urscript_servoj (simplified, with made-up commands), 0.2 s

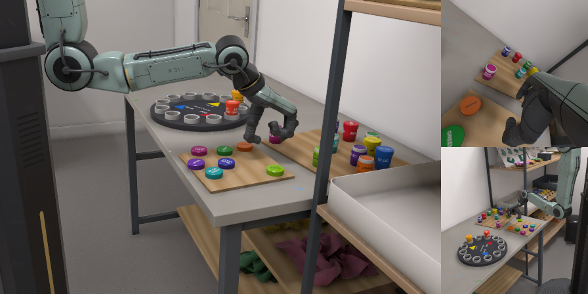R joints 56 -3 105 11 -66 -18, 391 -355 859, 1 1 -100, 78 -63 0, 31, tips 21 22 131, 22 91 132, 8 53 90, -13 48 80. Torso joints 753. Base. Camera -564 -766 1273, 80 46 -39, 51 -86 3
servoj([0.9701, -0.0576, 1.8245, 0.1975, -1.1477, -0.3064])
rq_move(186)
set_thumb([0.021, 0.022, 0.131])
set_index([0.022, 0.091, 0.132])
set_middle([0.008, 0.053, 0.090])
set_ring([-0.013, 0.048, 0.080])
set_torso([0.753])
set_base([0.000, 0.000, 0.0000])

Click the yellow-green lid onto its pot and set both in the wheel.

servoj([1.0872, -0.0550, 1.7719, 0.2392, -1.1112, -0.3943])
rq_move(185)
set_thumb([0.022, 0.021, 0.131])
set_index([0.022, 0.091, 0.131])
set_ring([-0.013, 0.049, 0.079])
set_base([0.000, 0.000, 0.0006])
